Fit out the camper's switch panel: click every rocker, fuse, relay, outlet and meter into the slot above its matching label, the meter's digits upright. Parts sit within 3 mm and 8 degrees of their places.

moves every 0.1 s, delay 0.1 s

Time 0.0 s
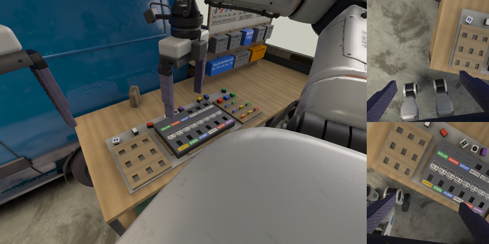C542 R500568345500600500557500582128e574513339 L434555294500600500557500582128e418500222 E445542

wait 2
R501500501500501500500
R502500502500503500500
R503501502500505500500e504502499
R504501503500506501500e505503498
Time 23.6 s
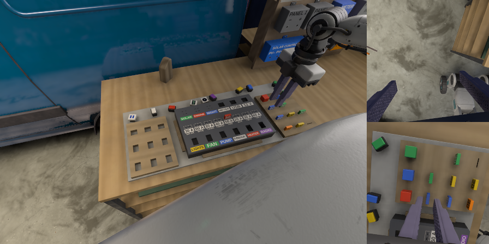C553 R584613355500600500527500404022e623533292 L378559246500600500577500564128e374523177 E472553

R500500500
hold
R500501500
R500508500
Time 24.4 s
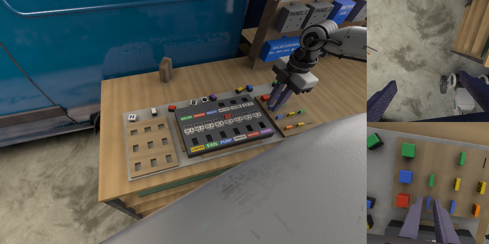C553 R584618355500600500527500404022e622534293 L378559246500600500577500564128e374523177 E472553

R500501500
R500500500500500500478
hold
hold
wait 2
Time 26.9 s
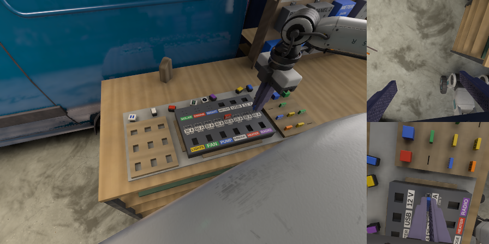C553 R564609347500600500527500404006e620534298 L378559246500600500577500564128e374523177 E472553

R500505500
R500503500
hold
hold
R500505500
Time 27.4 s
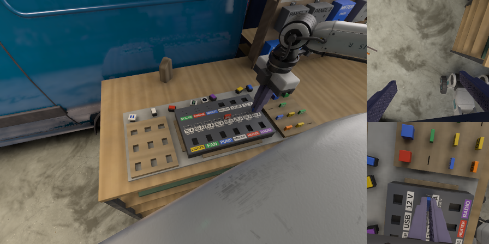C553 R564611347500600500527500404006e620534298 L378559246500600500577500564128e374523178 E472553

R500509500
R500512500
R500514500
R500512500
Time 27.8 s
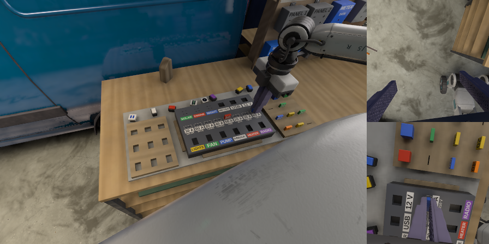C553 R564613347500600501527501404006e620534298 L378559246500600500577500564128e374523178 E472554

hold
hold
R500505500
R500500500
R500499500
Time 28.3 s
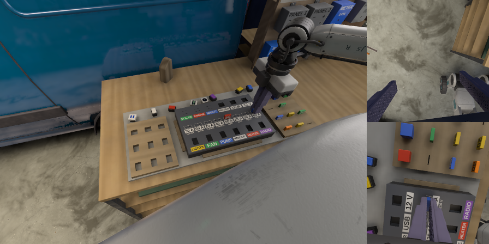C553 R564613347500600500527500404006e620534298 L378559246500600500577500564128e374523178 E472553

R500498500
hold
hold
R500498500500500500513
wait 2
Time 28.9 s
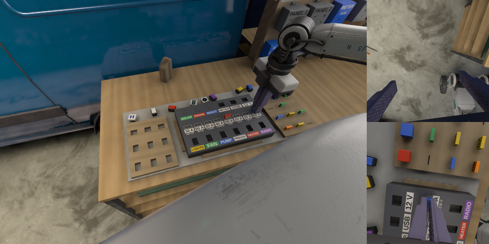C553 R564613347500600500527500404006e620534298 L378559246500600500577500564128e374523177 E472553

hold
hold
hold
R500494500
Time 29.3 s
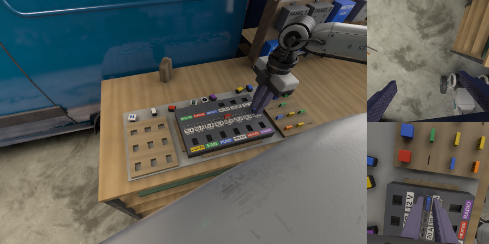C553 R564612347500600500527500404019e620534298 L378559246500600500577500564128e374523177 E472553

R501483500
R510478500500500500503
R525479501
R538486503
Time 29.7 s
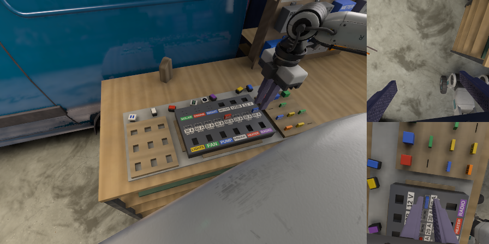C553 R569604347500600500527500404019e622533294 L378559246500600500577500564128e374523177 E472553

R545494504
R547499502
R547500503
R548501503e508499481
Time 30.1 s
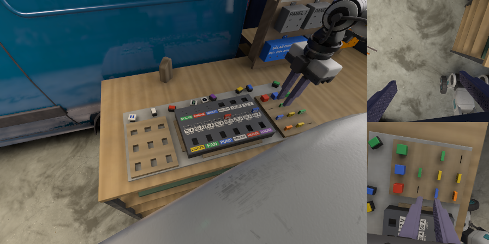C553 R590602349500600500527500404022e627530283 L378559246500600500577500564128e374523177 E472553

R548501503
R542507503
R533518502
R522524501
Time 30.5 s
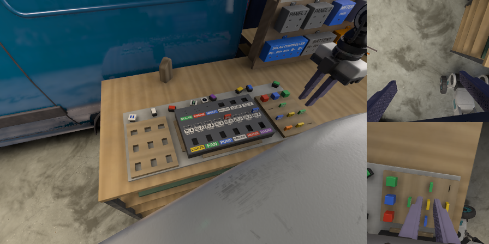C553 R608606350500600500527500404022e629530278 L378559246500600500577500564128e374523177 E472553

R510523501
R502515500
R500506500
hold
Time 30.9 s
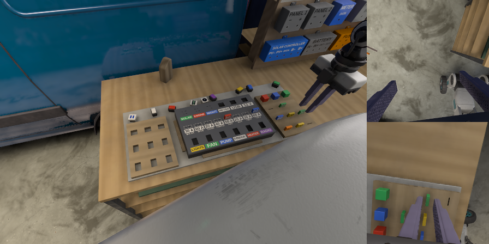C553 R611613350500600500527500404022e629530278 L378559246500600500577500564128e374523177 E472553

hold
R499508500
R499515500
R500514500
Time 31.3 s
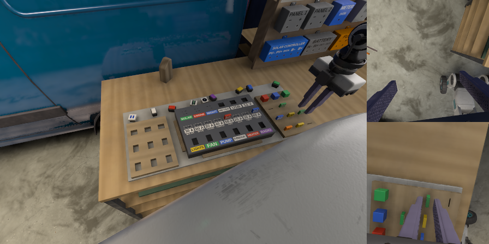C553 R611616350500600500527500404022e628530279 L378559246500600500577500564128e374523177 E472553

R500509500
R500504500
hold
hold
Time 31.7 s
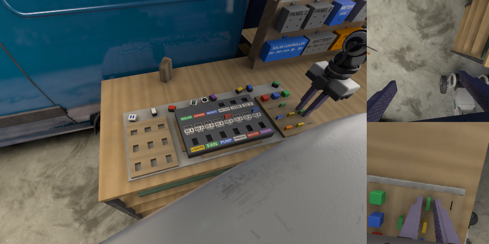C553 R611619350500600500527500404022e628530280 L378559246500600500577500564128e374523177 E472553

R500500500500500500478
hold
hold
hold
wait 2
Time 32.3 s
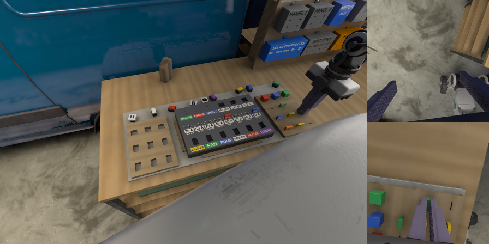C553 R611619350500600500527500404006e628530280 L378559246500600500577500564128e374523177 E472553

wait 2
R500486500
R498470500
R489462499e502503495
R477463498
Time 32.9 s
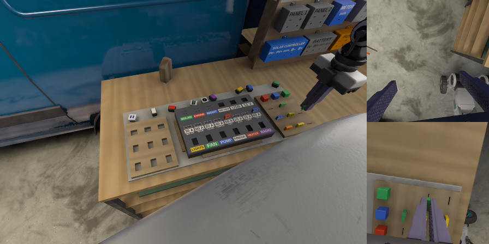C553 R608608350500600501527501404006e629530278 L378559246500600500577500564128e374523177 E472553

R463477497
R451493495
R445500494
R445501494
